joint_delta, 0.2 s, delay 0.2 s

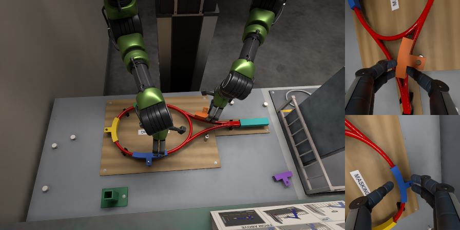R joints -15 -8 100 11 -111 27, 395 -134 117, 30 -4 -95, 94 -17 30, 34, tips 0 -26 145, 12 25 146, -12 25 147. L joints -27 -23 106 14 -103 8, 261 80 85, 23 -26 -94, -93 24 -29, 17, tips 0 15 145, 12 -19 147, -12 -18 146. Torso joints 845. Base. Camera 630 -123 825, -46 5 -89, 7 100 2

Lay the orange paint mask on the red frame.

Rt500500500i500500500m500500500 L495497492504510500485t500493498i500507498m500506499 B500500500
